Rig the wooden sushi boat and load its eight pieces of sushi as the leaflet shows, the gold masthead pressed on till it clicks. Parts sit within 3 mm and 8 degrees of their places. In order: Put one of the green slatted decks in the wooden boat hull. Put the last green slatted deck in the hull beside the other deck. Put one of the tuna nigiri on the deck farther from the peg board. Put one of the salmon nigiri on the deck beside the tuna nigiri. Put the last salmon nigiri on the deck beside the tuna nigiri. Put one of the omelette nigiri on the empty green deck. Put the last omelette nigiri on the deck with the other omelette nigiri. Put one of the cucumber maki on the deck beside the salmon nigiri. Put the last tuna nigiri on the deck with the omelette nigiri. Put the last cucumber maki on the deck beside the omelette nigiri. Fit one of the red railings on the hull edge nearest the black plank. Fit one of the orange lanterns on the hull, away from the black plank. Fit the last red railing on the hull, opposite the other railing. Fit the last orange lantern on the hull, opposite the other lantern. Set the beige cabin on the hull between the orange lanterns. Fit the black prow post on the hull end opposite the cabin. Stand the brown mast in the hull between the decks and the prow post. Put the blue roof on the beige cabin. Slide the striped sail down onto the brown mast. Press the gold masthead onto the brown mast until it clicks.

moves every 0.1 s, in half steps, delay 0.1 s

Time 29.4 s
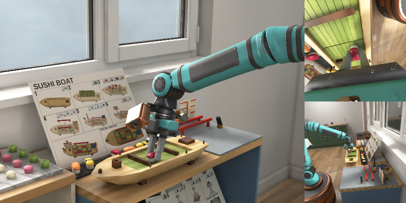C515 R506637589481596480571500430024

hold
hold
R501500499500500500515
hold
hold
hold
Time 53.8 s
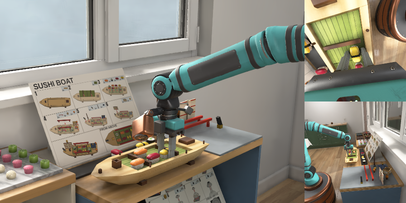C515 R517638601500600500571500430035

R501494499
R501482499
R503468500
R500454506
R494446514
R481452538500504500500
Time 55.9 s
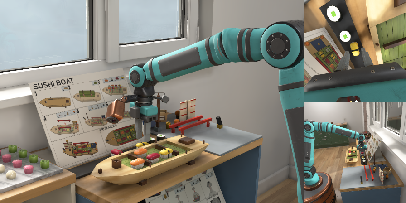C515 R497638637500600500560500420035

R501518501
R501530501
R501538499
R501536499
R501528499
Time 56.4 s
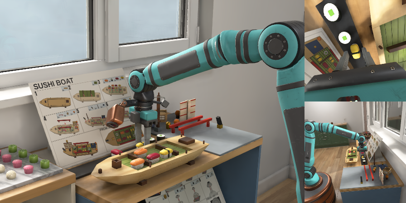C515 R497643638500600500559500420041

R501516499
hold
hold
hold
hold
R501498499500500500497
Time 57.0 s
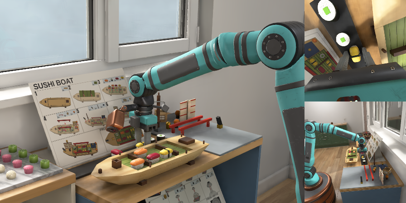C515 R497646638500600500560500420041

R501498499500500500496
hold
R501496499500500500497
hold
R503496500500500500497
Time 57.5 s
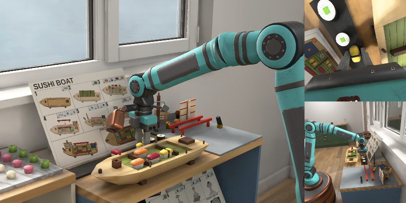C515 R497646638500600500560500420034

hold
R501498501500500500497
R500498500
R501498499501500501497
hold
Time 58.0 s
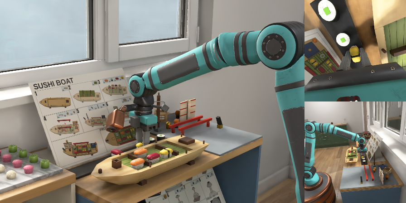C515 R497646638500600500560500420028

R501498499500500500497
R501498499500500500500
hold
R501490499
R503478497
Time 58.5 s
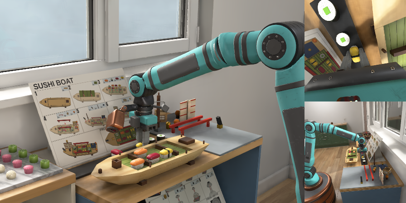C515 R497646638500600500560500420024

R510456490500498500500
R518430479500494500500
R530410468500490500500
R544400456500488500500
R560412449500486500500
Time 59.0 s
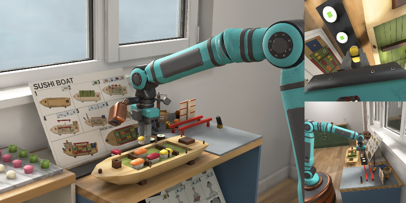C515 R499637635500600500562500421024

R574436447500486500500
R579470450500486500500
R582500455500486500500
R569522465500488500500
R547532476
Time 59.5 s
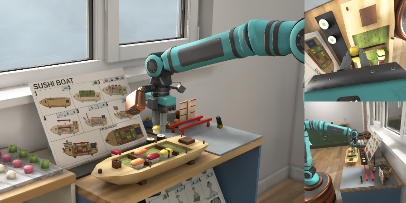C515 R513626626499600500569500428024

R524530487
R511518494
R506508497
hold
hold
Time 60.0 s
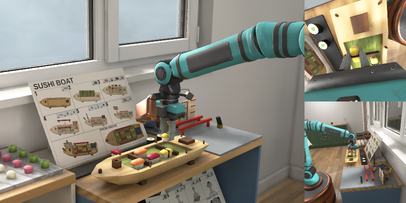C515 R519631623500600500571500430024

hold
R501506499
R503516500
R503526500
R501530501
R500526500
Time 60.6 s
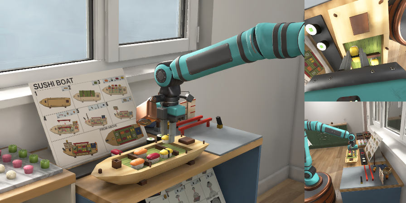C515 R519634623500600500571500430024

R501522499
hold
hold
hold
hold
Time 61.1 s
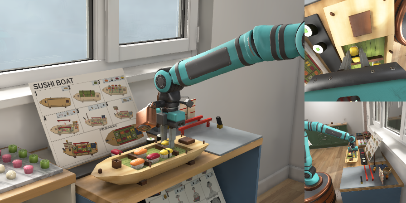C515 R519638623500600500571500430024

R501498499500500500511
hold
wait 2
R500490500
R500478500
R499462501500502500500
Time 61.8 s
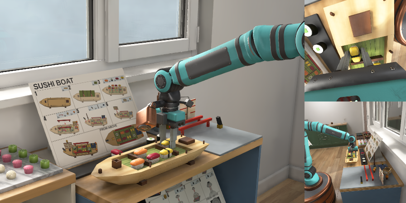C515 R519638623500600500571500430035

R499448504
R490448518500510500500
R480460539500520500500
R466482562500536500500
R453502586500550500500
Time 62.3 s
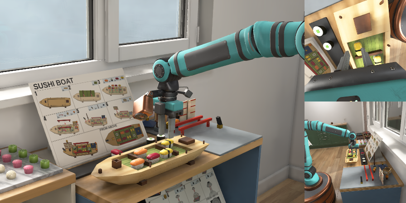C515 R517629627500600500566500425035

R446520599500558500500
R444532603500560500500
R453538586500550500500
R466538562501534501500
R481530535
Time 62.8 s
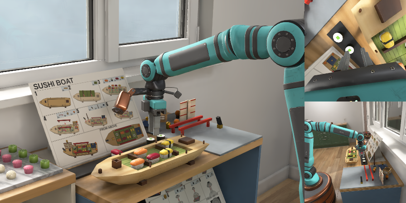C515 R506634645500600499535499406035

R491516517
hold
hold
hold
R501498499
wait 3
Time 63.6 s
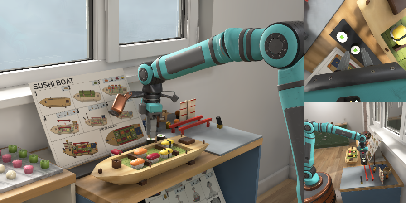C515 R504638648500600500530500405035

hold
R500498497
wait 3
R501506499500502500513
R501516499
R500530500
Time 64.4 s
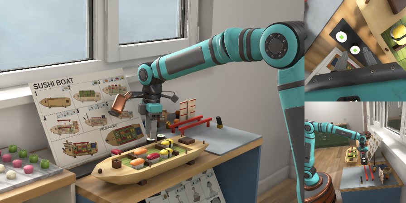C515 R504638648500600500530500404048

R500536500
R500534500
R501528499
hold
R501508499
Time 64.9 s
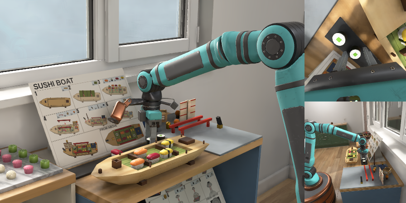C515 R504645648500600500529500404048

hold
hold
hold
R501498499500498500497
R501498499500498500496
hold
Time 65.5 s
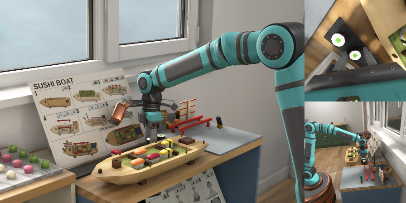C515 R504646648500600500529500404045

R501498499500500500497
hold
R501498499500500500497
hold
R501496499500500500497
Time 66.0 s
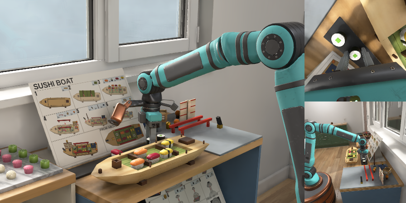C515 R504646648500600500530500405038

hold
R501496499500500500497
hold
R500498500500500500497
hold
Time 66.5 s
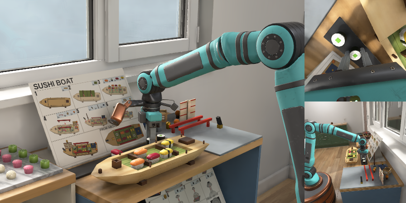C515 R504646648500600500530500405032

hold
R501496499
R501482496
R499464490
R492442472
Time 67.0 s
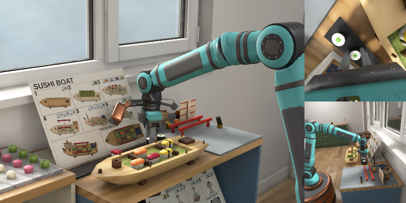C515 R504645648500600500530500405031

R483430446
R472428415500502500500
R464432389
R458444372500502500500
R455452364500502500500
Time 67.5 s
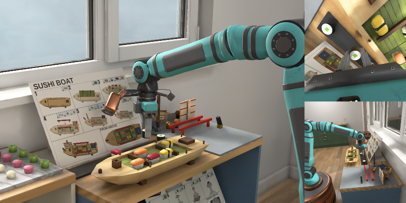C515 R499632634500600500529500404031

R454462360500502500500
R455466358
R454474357499502501500
R455482358499502501500
R458500370
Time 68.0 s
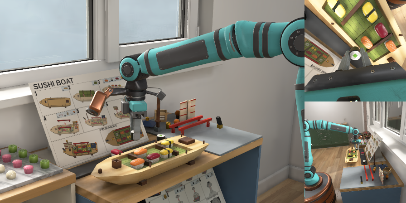C515 R490625606500600500528500404031

R464514387499502501500
R475530418
R485536448
R494528475
hold
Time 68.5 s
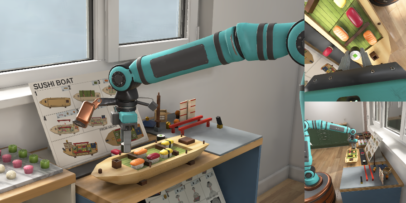C515 R484630588500600500527500404031

R501504496500500500500
R501500499
hold
hold
hold
hold
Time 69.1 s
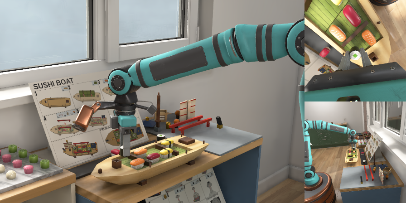C515 R484631587500600500527500404031

hold
R504496501
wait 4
R501506501
R500514500
R500524500
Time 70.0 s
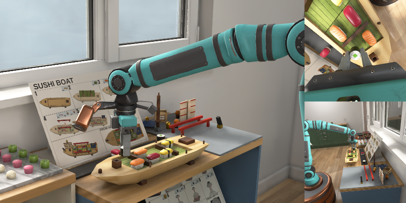C515 R484632587500600500527500404031

R501528499
R503528500
R503522500
hold
hold
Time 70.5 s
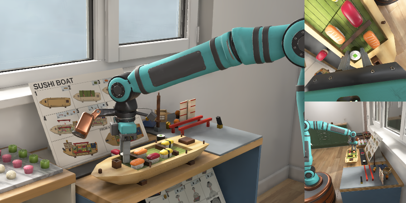C515 R484637587500600500527500404031

hold
R503498500500500500512
hold
hold
hold
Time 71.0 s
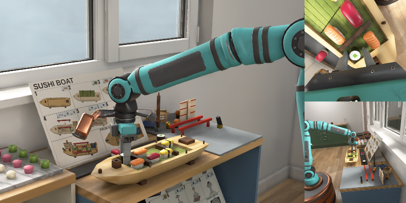C515 R484638587500600500527500404042

R503496500
R503482500
R501466501
R500450506500506503500
R499444516500516506500
R493456535499536510500
R488472554499558516500
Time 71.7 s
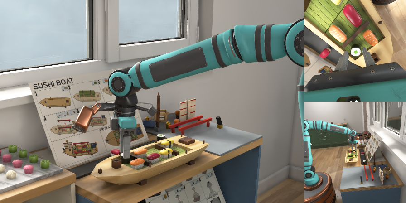C515 R484632588499600500524500403043

R486492568500574520500
R485504573503582523500
R485512576504584524500
R487518578507584524500
R485522579510584521500
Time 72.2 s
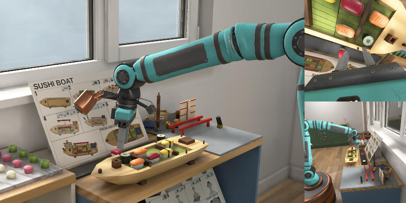C515 R481630601487599503477500403043

R485526576511580520500
R487530564511564514500
R491530548510542510500
R494522528506522506500
hold
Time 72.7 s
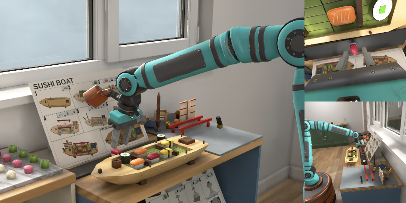C515 R477635615480597517434500425043

R500502506
hold
hold
R501506501
R497516503500498500500
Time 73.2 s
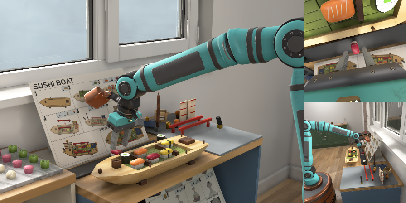C515 R477637616480596519431500428043

R494530506
R493538507
R496536507
R497530506
hold
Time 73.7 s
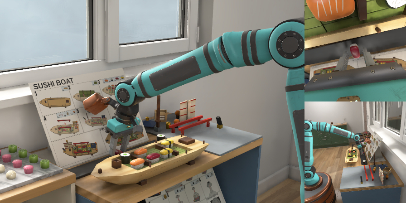C515 R476644618480596519431500427043

hold
hold
hold
R501498499500500500497
R501498499500500500496
hold
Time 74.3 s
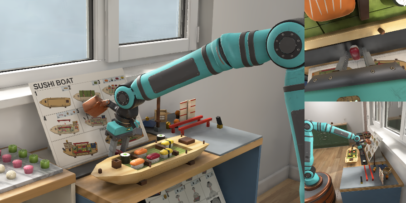C515 R475645618480596519431500427039

R503498500500500500497
hold
R503498500500500500497
hold
R501496499501500501497
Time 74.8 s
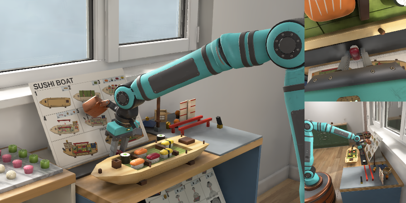C515 R475645618480596519431500427033

hold
R501496499500500500497
hold
R501498501500500500497
hold
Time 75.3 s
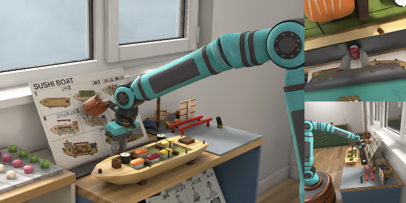C515 R475645618480596519431500427025

hold
R503494500
R503482500500496500500
R504464499500490500500
R509444497500470500500
R516430493500446500500
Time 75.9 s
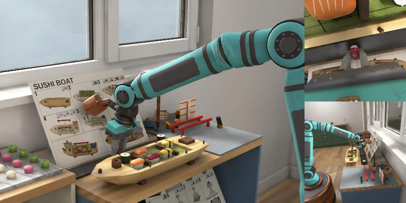C515 R475644618480596519432500426024

R527430490500426500500
R537436489500416500500
R547448485499412501500
R557460483499410501500
R564472482499408501500
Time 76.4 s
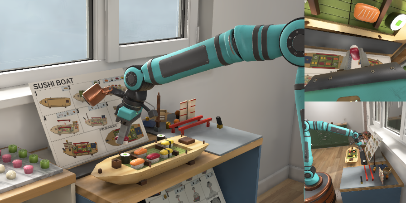C515 R480631616474596508473500404024

R569480482500408500500
R571490481500410500500
R572494482500410500500
R576498481500410500500
R578504482499414499500
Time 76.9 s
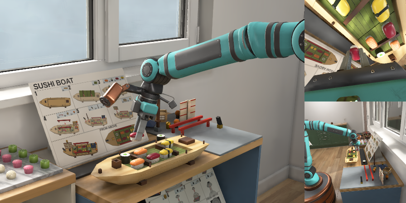C515 R493628613474596491534501406024

R568512483499432499500
R554518489499456499500
R534516492
hold
R509502497
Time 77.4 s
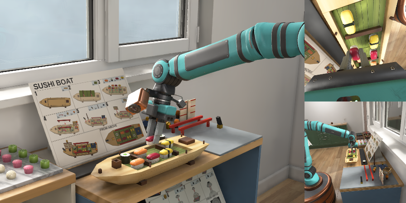C515 R506630610480596481571501429024

hold
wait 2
R503506500
R503516500500502500500
R503526500
R501530501
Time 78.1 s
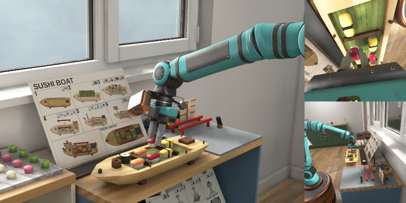C515 R507632610481596480571500430024

R500526500
R501520499
R501512499
hold
hold
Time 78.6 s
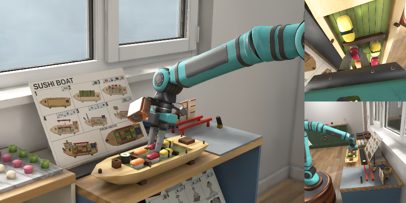C515 R507637610481596481571500429024

hold
hold
hold
R501498499500500500515
hold
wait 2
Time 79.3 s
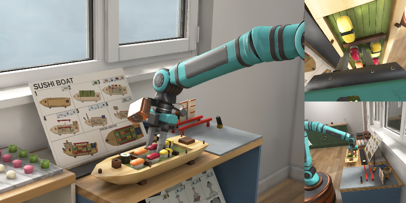C515 R507637610480596480571500429039

R503490500
R506476503
R508460511
R514448523
R518450544503500497500
R519462571509498492500
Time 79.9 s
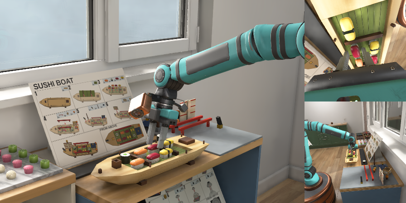C515 R508633612480596480570500429039

R519480599513498487500
R519498622516496485500
R519512633518496482500
R519518639520496480500
R519524639520496480500
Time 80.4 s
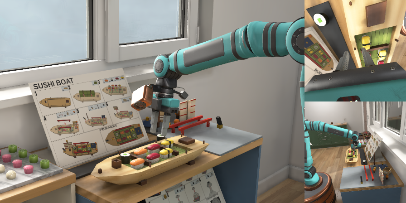C515 R511629631488599488572500430039

R518530634520496483500
R516532613516496487500
R512534581511498492500
R507526547
R503516523
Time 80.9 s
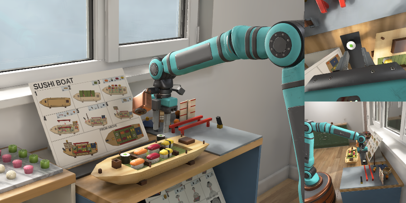C515 R514635656499600498574500432039

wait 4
R501498499
hold
R500498497
hold
hold
